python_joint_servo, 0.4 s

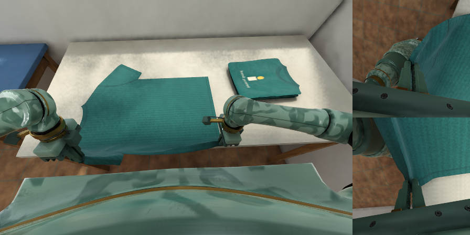R joints 45 50 -79 123 90 -105 14, 279 -199 871, -13 0 -99, 99 1 -13, 6. L joints 23 73 -41 138 120 -121 9, 220 305 971, -30 -1 -95, 95 0 -30, 5. Torso joints 408. Base. Camera 108 -3 1425, 46 -2 -89, -5 -100 0
right.servo_j([0.794, 0.875, -1.375, 2.149, 1.570, -1.827, 0.245])
right.gripper.move(0.006)
left.servo_j([0.402, 1.265, -0.713, 2.401, 2.091, -2.107, 0.154])
left.gripper.move(0.005)
torso.move(0.408)
base.move(0.000, 0.000, 0.000)

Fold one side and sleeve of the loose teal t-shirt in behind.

right.servo_j([0.849, 0.843, -1.364, 2.062, 1.704, -1.859, 0.200])
right.gripper.move(0.007)
left.servo_j([0.612, 1.158, -0.761, 2.252, 2.289, -2.309, 0.238])
left.gripper.move(0.007)
